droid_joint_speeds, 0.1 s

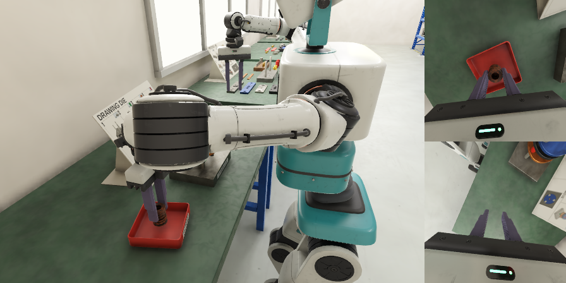R joints 145 72 -125 118 -68 99 115, 352 -342 1074, 0 0 -100, 95 31 0, 38. L joints 113 52 -125 110 99 -70 49, 429 259 905, 0 0 -100, -7 -100 0, 38. Torso joints 368. Base. Camera 112 724 1394, 28 -84 -47, -96 -29 -5

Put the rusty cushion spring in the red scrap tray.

[0.00, 0.01, 0.00, 0.00, -0.01, 0.00, 0.00, 0.70, -0.17, 0.01, 0.07, -0.01, -0.13, 0.03, 0.04, 0.78, 0.002, 0.000, 0.000, 0.00]
